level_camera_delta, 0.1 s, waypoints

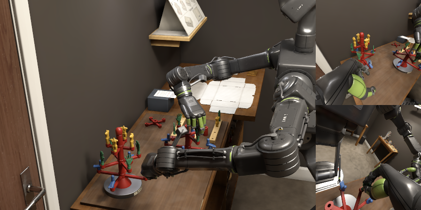R 132 756 1409, 9 99 -5, 43 -9 -90, 1, tips 15 38 123, 24 53 126, 6 55 125, -10 42 56, -22 42 51. L 2 761 1153, 35 79 50, 82 0 -57, 23, tips 15 -20 125, 15 -73 125, 7 -43 74, -10 -41 66, -22 -39 60. Base. Camera 926, -1 42 91, 100 3 0

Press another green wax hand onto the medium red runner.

R500500501501499501513t500491500i500509500m500508500r500499501l501499501 L500500501500500500499t500500499i501501500m500499500r500500500l501500499 B500500500
